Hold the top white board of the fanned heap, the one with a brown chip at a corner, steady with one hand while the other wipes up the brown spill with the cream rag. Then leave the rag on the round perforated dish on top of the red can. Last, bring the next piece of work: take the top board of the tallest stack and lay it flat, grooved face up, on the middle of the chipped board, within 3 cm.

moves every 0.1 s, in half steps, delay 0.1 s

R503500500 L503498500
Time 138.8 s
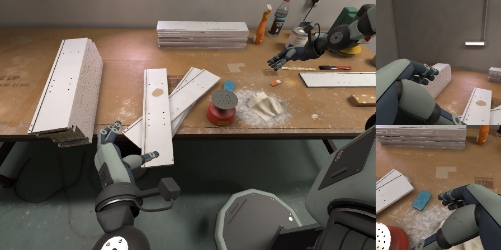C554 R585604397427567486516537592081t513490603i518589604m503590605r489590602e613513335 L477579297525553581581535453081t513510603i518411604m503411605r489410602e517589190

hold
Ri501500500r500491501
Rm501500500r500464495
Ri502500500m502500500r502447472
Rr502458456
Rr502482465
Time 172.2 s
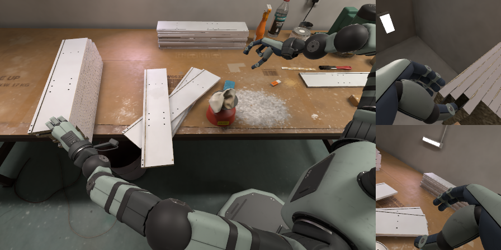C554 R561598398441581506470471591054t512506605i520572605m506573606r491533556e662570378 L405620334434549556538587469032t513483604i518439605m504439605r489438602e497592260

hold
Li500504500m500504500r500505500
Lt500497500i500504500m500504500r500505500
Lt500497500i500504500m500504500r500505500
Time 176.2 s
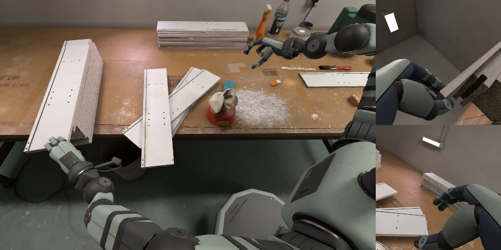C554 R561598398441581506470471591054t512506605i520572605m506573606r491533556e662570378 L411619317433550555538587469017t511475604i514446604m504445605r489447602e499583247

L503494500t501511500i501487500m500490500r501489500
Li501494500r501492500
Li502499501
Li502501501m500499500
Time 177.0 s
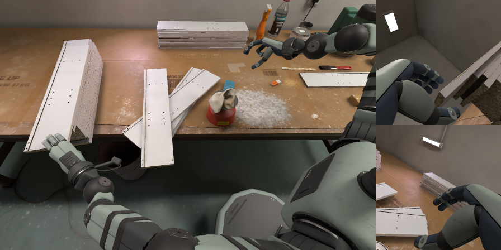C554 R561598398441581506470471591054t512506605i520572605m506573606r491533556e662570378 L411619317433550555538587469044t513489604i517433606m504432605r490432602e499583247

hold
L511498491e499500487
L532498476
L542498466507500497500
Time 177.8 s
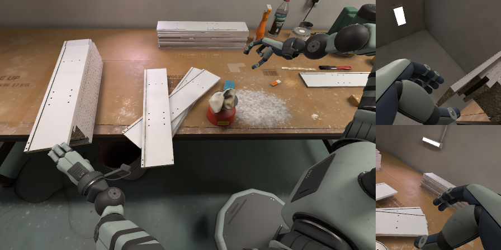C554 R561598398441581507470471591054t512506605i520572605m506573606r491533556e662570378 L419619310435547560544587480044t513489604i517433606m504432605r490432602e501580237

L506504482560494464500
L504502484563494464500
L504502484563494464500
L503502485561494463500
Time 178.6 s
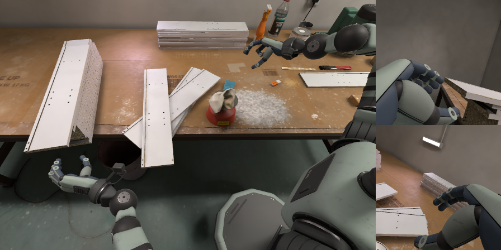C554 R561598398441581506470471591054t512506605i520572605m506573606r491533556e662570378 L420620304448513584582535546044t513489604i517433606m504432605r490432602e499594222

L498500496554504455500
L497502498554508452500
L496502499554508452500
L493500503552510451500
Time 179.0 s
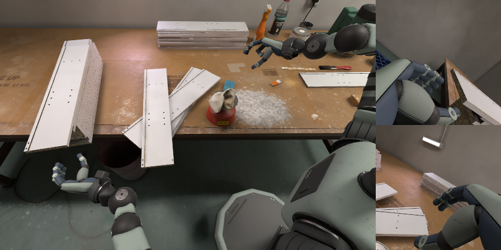C554 R561598398441581506470471591054t512506605i520572605m506573606r491533556e662570378 L419620303451494587586485548044t513489604i517433606m504432605r490432602e500599217

L493500507551514450500
L493500507551516450500
L491500506551516450500
L490500507550518447500
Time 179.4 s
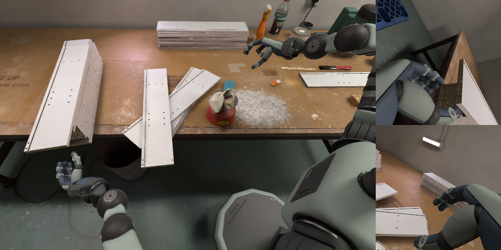C554 R561598398441581506470471591054t512506605i520572605m506573606r491533556e662570378 L417620304454478586575439525044t513489604i517433606m504432605r490432602e500601215

L491502509549518449500
L491500509551518450500
L491500509551518450500
L491500509551518450500
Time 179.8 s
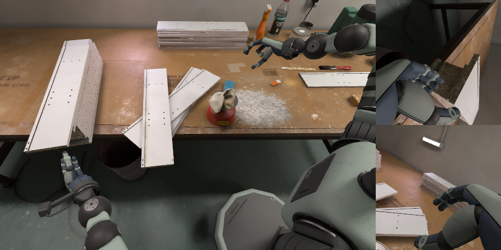C554 R561598398441581507470471591054t512506605i520572605m506573606r491533556e662570378 L415620306454464581546412488044t513489604i517433606m504432605r490432602e499603215

L491498509551518450500
L495498506538514461500
L500498503518508481500
hold
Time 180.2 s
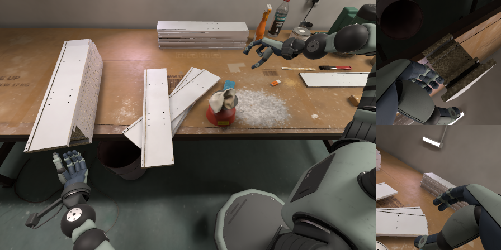C554 R561598398441581507470471591054t512506605i520572605m506573606r491533556e662570378 L413620308449455573510412453044t513489604i517433606m504432605r490432602e498606219

hold
L503498500
L494498508499498502500
L480498520497498500500
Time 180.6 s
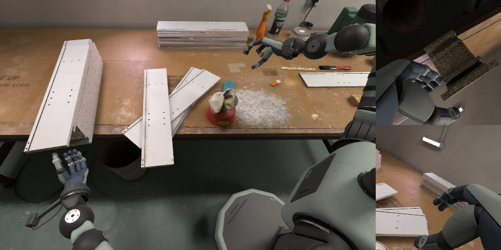C554 R561598398441581507470471591054t512506605i520572605m506573606r491533556e662570378 L413620308449454573508413451044t513489604i517433606m504432605r490432602e497607219

L472496529
L472496532498498499500
L476496530
L480496528
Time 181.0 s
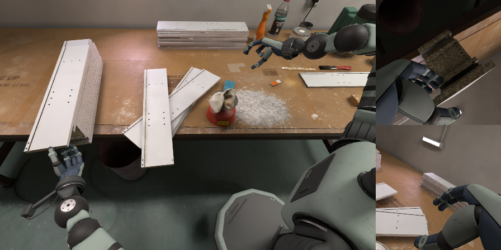C554 R561598398441581507470471591054t512506605i520572605m506573606r491533556e662570378 L407620313448456573508412452044t513489604i517433606m504432605r490432602e495606228

L482498529499500502500
L482496529
L486496522
L495498511
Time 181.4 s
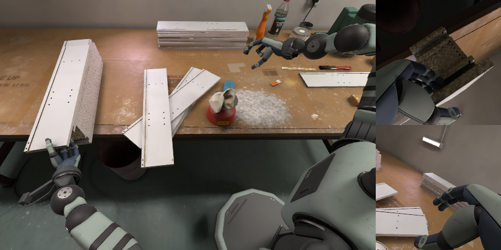C554 R561598398441581507470471591054t512506605i520572605m506573606r491533556e662570378 L402620320448456573509412453044t513489604i517433606m504432605r490432602e493608238

hold
hold
Lt500496501i500504500m500503500r500503500
Lt500495501i500505500m500505500r500505500
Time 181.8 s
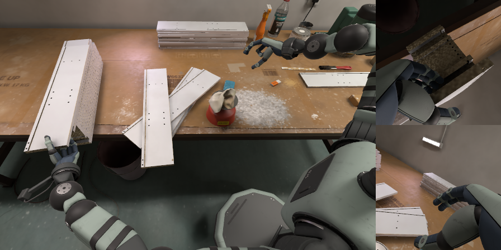C554 R561598398441581507470471591054t512506605i520572605m506573606r491533556e662570378 L401620321448456573508412453044t513489604i517433606m504432605r490432602e493608241

Lt500495500i500505500m500505500
Lt500495500i500506500m500505500r500505500
Lt500496500i500506500m500505500r500505500
Lt500496500i500506500m500505500
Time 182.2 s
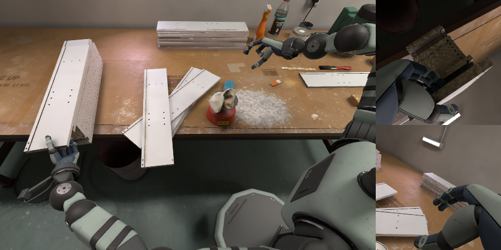C554 R561598398441581507470471591054t512506605i520572605m506573606r491533556e662570378 L401620321448456573509412453033t513484605i517439606m504438605r490437602e493608241

Lt500495500i500506500m500505500r500504500
Lt500495500i500506500m500505500r500504500
Lt500495500i500506500m500505500r500504500
Lt499500500i500507500m500503500r500504500
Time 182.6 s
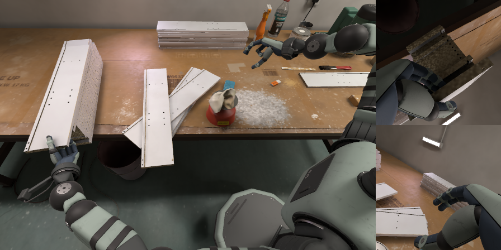C554 R561598398441581507470471591054t512506605i520572605m506573606r491533556e662570378 L401620321448456573509412453021t513479605i517446606m504444605r490443602e493608241

Lt501489497i500507498m500503499r500507500
Lt502476491i500513494m500506497r500502499
Lt504468486i499517491m500508496r500505498
Lt503473488m500509496r500506498
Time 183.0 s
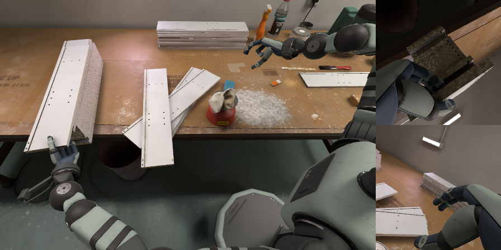C554 R561598398441581506470471591054t512506605i520572605m506573606r491533556e662570378 L401620321448456573508412454014t513474603i518450606m504446605r490445603e493608241

Lt503477490m500511495r500506498
Li501517493
Lr501506498
hold
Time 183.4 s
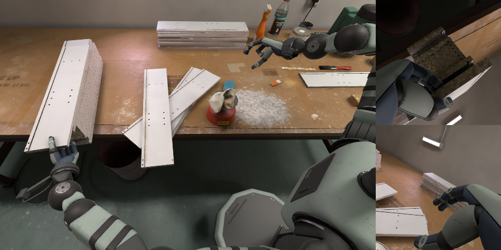C554 R561598398441581507470471591054t512506605i520572605m506573606r491533556e662570378 L401620321448458574508411455012t512472602i516450605m503445605r489445602e493608241

hold
L504492498
L503486500
L503476500
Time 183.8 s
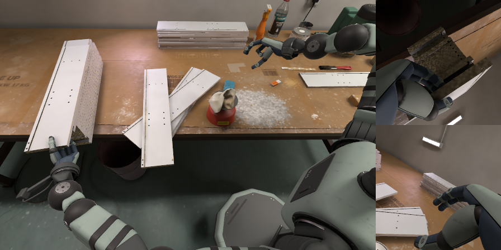C554 R561598398441581506470471591054t512506605i520572605m506573606r491533556e662570378 L401620321447458574508411455011t512472602i518450605m503445605r490445602e493607241

L506464499
L506460499
L503460500509500504500
L504468501512500504500
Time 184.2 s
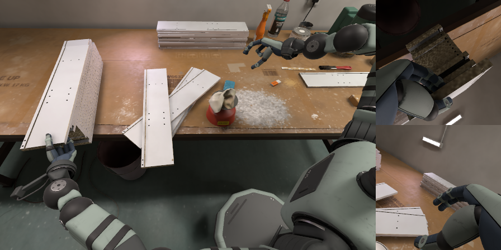C554 R561598398441581506470471591054t512506605i520572605m506573606r491533556e662570378 L401615321447459575507411456012t512472602i518450605m503444605r490444602e493605241

L504476501t505478491
L504486501512500504500
hold
hold
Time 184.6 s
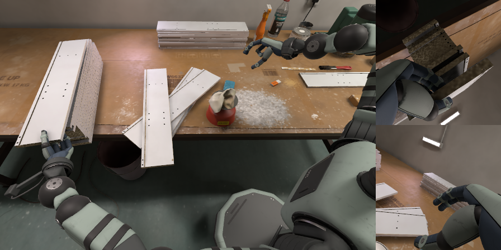C554 R561598398441581507470471591054t512506605i520572605m506573606r491533556e662570378 L401611321448457574508411454012t512472602i518450605m503444605r490444602e493604241

hold
L504492498510500503500
hold
L507492500
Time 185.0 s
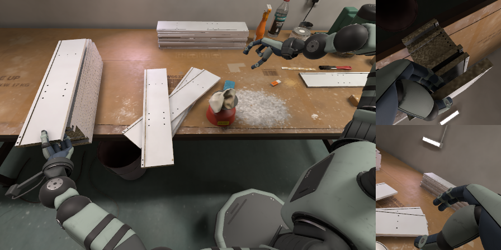C554 R561598398441581506470471591054t512506605i520572605m506573606r491533556e662570378 L401611321448456573508412453012t512472602i518450605m503444605r490444602e493604241

L513494499
L522494496
L532494493
L542494493
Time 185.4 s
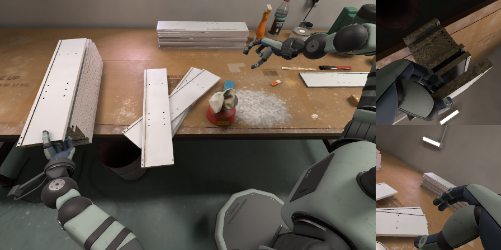C554 R561598398441581506470471591054t512506605i520572605m506573606r491533556e662570378 L403612321448456573508412453012t512472602i518450605m503444605r490444602e493603238

L549496493
L559498493510502503500t506478492r500507497
L567498492510504503500
L574496489
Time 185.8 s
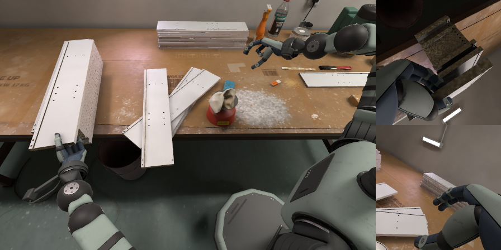C554 R561598398441581506470471591054t512506605i520572605m506573606r491533556e662570378 L411612319448456573508412453012t512472602i518450605m503444605r490444602e496602227

L578496487
L581496487509502501500r500506498
L585498487509504501500
L588502487
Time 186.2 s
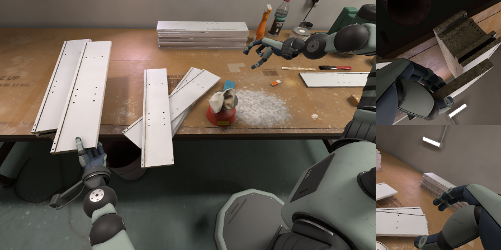C554 R561598398441581506470471591054t512506605i520572605m506573606r491533556e662570378 L429612316449455573508412452013t513472603i518450605m503444605r490444601e500603214

L591510486
L585520487510504503500
L581536487
L575546488
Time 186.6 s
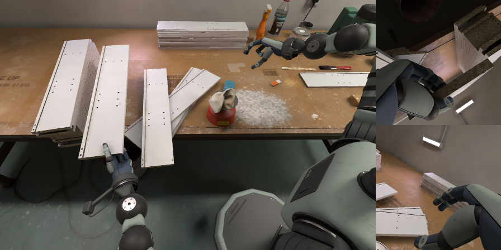C554 R561598398441581506470471591054t512506605i520572605m506573606r491533556e662570378 L447616313450455574507413452013t513472603i518450605m503444605r490444601e506609203

L570550489509502501500
L566550491
L564548489509504501500
L561546490t504479492m501513495
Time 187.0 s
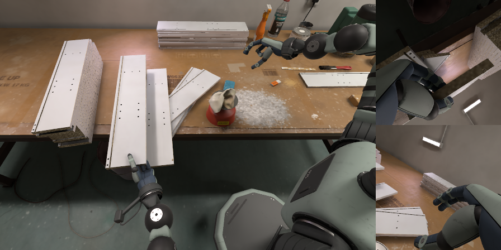C554 R561598398441581506470471591054t512506605i520572605m506573606r491533556e662570378 L461626311451455575506413451013t513472603i518450605m503444605r489444601e510615197

L556542491
L550536492
L546530491
L540524492
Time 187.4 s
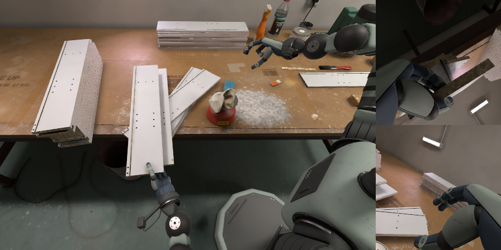C554 R561598398441581506470471591054t512506605i520572605m506573606r491533556e662570378 L474639309452455575506413452013t513472603i518450605m504444605r490443601e512618194

L533518494510502500500
L525512496
L517506497
L508498499
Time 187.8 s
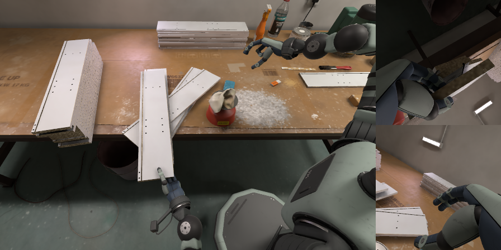C554 R561598398441581506470471591054t512506605i520572605m506573606r491533556e662570378 L482645308452455576504413451013t513472603i518450605m504444605r490443601e512619194

L504494498
hold
hold
hold
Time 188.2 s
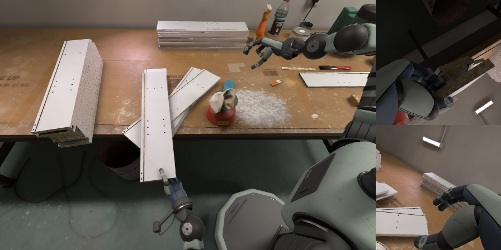C554 R561598398441581506470471591054t512506605i520572605m506573606r491533556e662570378 L483646307452455576505413451013t513472603i518450605m504444605r490443601e512619195

hold
hold
L498490499
hold
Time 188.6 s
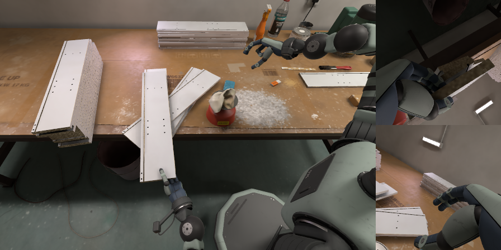C554 R561598398441581506470471591054t512506605i520572605m506573606r491533556e662570378 L483646307452455575504413451013t513472603i518450605m504444605r490443601e512619195

L500490497
hold
hold
L501494498
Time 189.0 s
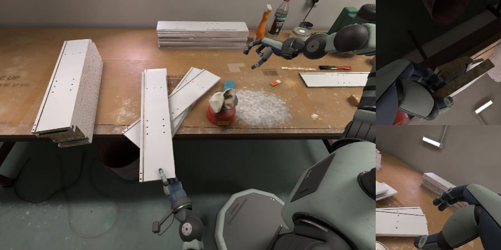C554 R561598398441581506470471591054t512506605i520572605m506573606r491533556e662570378 L482645307452455575505413451013t513472603i518450605m504444605r490443601e513619194

L501496498
L500500497
L501502496509502501500
L501502496508502499500
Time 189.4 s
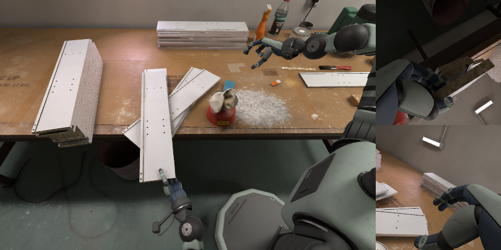C554 R561598398441581506470471591054t512506605i520572605m506573606r491533556e662570378 L482646307452455575505413451013t513472603i518450605m504444605r490443601e512619195

L501500496
L500498497
hold
L501494498
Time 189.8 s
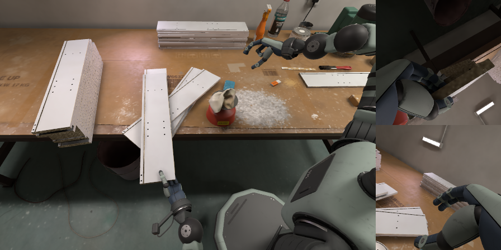C554 R561598398441581506470471591054t512506605i520572605m506573606r491533556e662570378 L482648307452456576503413451013t513472603i518450605m504444605r490443601e513619194

hold
hold
L501494498t504480493r501507498
L501496498
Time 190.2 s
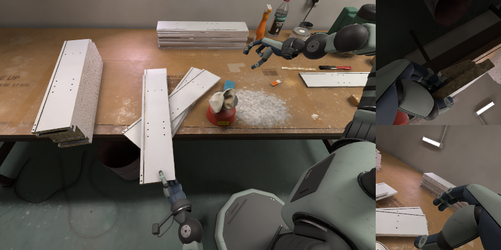C554 R561598398441581506470471591054t512506605i520572605m506573606r491533556e662570378 L482648306452456576503413451013t513472603i518450605m504444605r490443601e513619194

L501498498
L501500498
hold
hold
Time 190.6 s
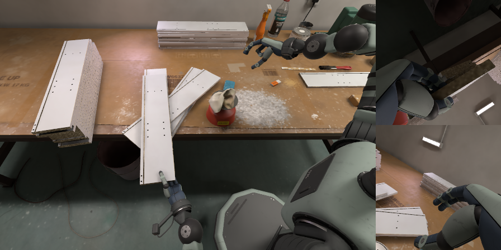C554 R561598398441581506470471591054t512506605i520572605m506573606r491533556e662570378 L482649306452456576503413451013t513472603i518450605m504444605r490443601e512619195

hold
L501496498500500500500t502490497i499509497m500507498r500503499
Lt501500500i500501500m500501500r500501500
Lt500501500i500499500m500499500r500499500
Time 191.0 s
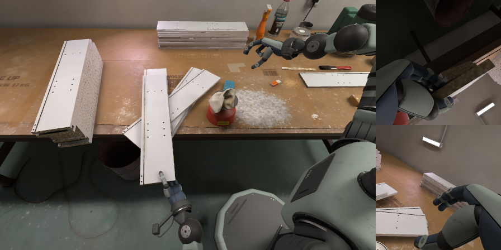C554 R561598398441581506470471591054t512506605i520572605m506573606r491533556e662570378 L482649306452457577503412453013t513472603i518450605m504445605r490444601e512619195

Lt500501500m500498500r500498500
Li500500499r500498500
Lt500501500i500500499m500498500r500498500
Lt500505500i500496500m500495500r500495500
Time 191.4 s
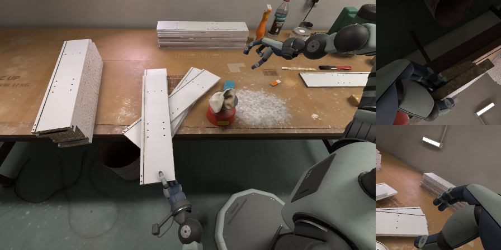C554 R561598398441581507470471591054t512506605i520572605m506573606r491533556e662570378 L482649306452456576503413451017t513474603i518447605m505443605r490442601e512619195

Lt500512501i500488500m500491500r500491501
Li499485500m499492500r500492501
L503500500i499491500m499496500
Li499498500m499500500r499499500
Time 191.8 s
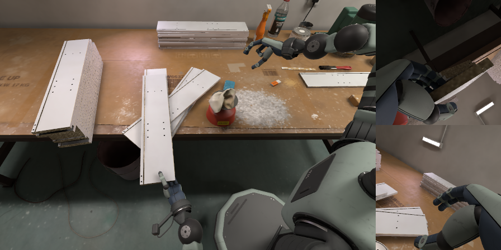C554 R561598398441581506470471591054t512506605i520572605m506573606r491533556e662570378 L482649306452456576503413451032t513482604i518439605m505436605r490434602e512619195

Lr499501500
Lr500502500
Lr500502500
Lt500501500
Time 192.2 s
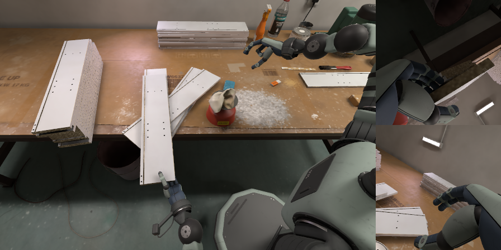C554 R561598398441581506470471591054t512506605i520572605m506573606r491533556e662570378 L482649306452456576503413451040t513486604i517434605m503434605r489433602e512619195

hold
hold
hold
L498498489499508504500
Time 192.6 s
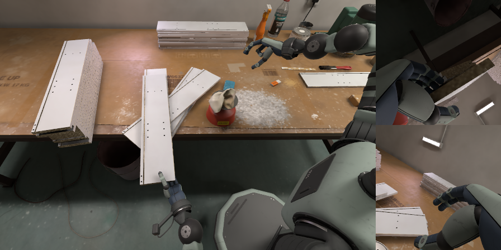C554 R561598398441581506470471591054t512506605i520572605m506573606r491533556e662570378 L482649306452456576503413451040t513487604i517434605m503434605r490434602e512619195

L495498469498518513500
L492496453497524518500
L493494448496528519500
L492494450494528518500
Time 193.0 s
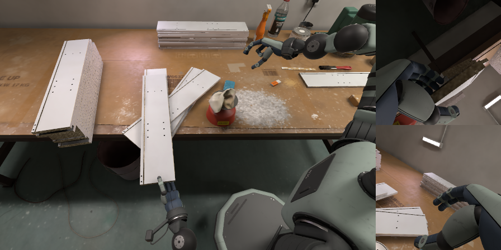C554 R561598398441581506470471591054t512506605i520572605m506573606r491533556e662570378 L481649301464454581504413452040t513487604i517434605m503434605r490434602e520622187

L491494454496526516500
L494486464498520513500
L498472482499510509500
L500470500499504504500
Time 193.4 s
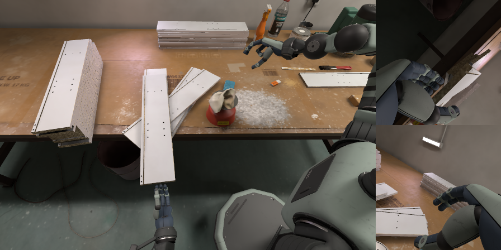C554 R561598398441581506470471591054t512506605i520572605m506573606r491533556e662570378 L480647291486453587506412454040t513487604i517434605m503434605r490434602e529624182

L500480517
L497490528
L495496531
L498498533
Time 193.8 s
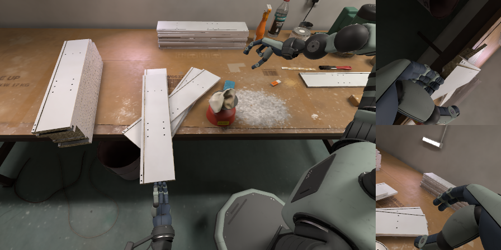C554 R561598398441581507470471591054t512506605i520572605m506573606r491533556e661570378 L480643293488453588507412454040t513487604i517435605m503434605r490434602e528624183

R503498500 L498498533
L498498533
L497498532i501499501
L497498532m500499501
